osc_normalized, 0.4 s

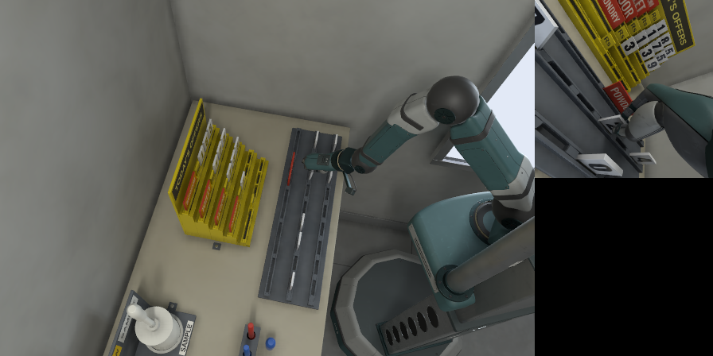R 415 370 38, 32 -3 -95, 41 91 11, 0, tips 15 35 125, 16 53 126, 7 43 74. Base. Camera -200 691 1245, 45 -13 -88, -22 -98 3

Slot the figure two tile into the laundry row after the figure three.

[0.001, 0.001, 0.063, 0.000, 0.000, 0.000, 1.00, 0.006, 0.050, -0.019, 0.008, -0.054, -0.023, 0.003, 0.000, -0.024, 0.000, 0.000, 0.000]
